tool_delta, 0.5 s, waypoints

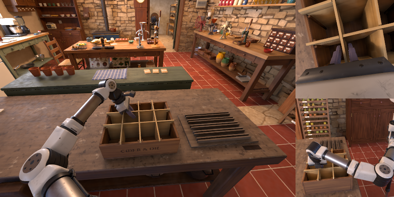R -83 491 519, 48 87 4, 9 0 -100, 22. Base. Camera 1409, 0 59 81, 100 0 0

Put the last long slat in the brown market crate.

R535506437500500500540 B499500500
